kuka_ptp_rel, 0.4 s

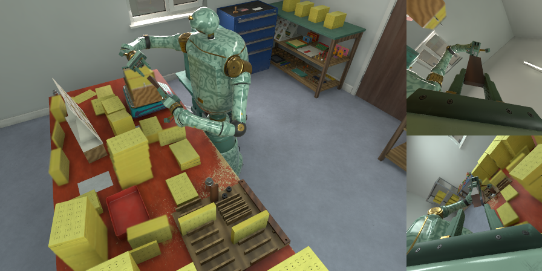R joints 81 64 -66 112 164 -60 -5, 425 -124 492, 0 97 -24, 78 -15 -61, 46. L joints 36 34 -31 107 156 -60 72, 431 55 443, -4 -96 27, 63 19 76, 39. Torso joints 387. Base. Camera 927 1085 1156, -43 -59 -68, -79 62 -4

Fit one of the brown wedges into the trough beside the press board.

R: PTP_REL {A1 -5.13, A2 -7.11, A3 4.20, A4 1.06, A5 -11.57, A6 4.88, A7 5.42}
L: PTP_REL {A1 -0.05, A2 -0.01, A3 -0.08, A4 0.08, A5 -0.10, A6 0.11, A7 -0.06}
L: GRIP(28.8)
